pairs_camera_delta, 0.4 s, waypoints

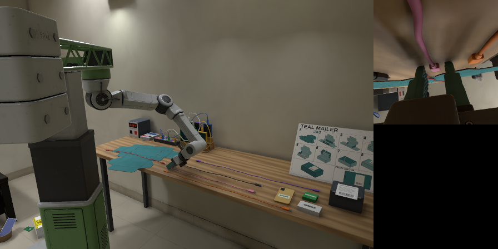R -98 251 1495, -60 53 60, -58 22 -78, 26. Base. Camera 626, -3 -97 -25

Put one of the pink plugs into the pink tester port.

position x=-1 y=+2 z=+0 grip=-26 | base forward=+0 left=+0 turn_left=+0.0
